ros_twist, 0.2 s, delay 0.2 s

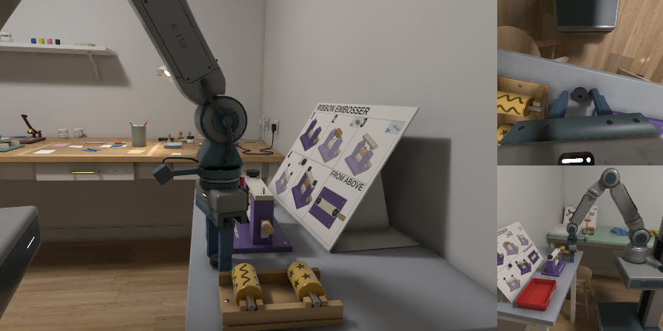R 476 -41 17, 0 0 -100, -8 100 0, 46. Camera 339 -538 274, 34 92 -20, 94 -35 3

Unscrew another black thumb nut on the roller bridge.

twist: {linear: {x: 0.004, y: 0.002, z: 0.084}, angular: {x: 0.02, y: -0.04, z: -0.19}}
gripper: {position: 0.046}
